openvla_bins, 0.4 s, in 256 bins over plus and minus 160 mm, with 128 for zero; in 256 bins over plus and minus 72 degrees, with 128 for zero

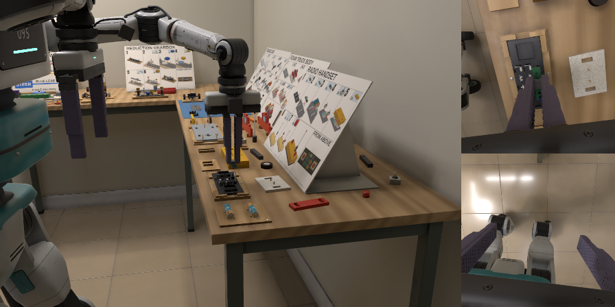R -262 -25 786, 2 95 30, 1 30 -95, 128. L 6 11 1048, 1 95 30, 99 -6 16, 10. Base. Camera 401, -2 -95 -30

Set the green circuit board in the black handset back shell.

128 128 128 128 128 128 255 129 132 128 128 128 128 16 128 128 128
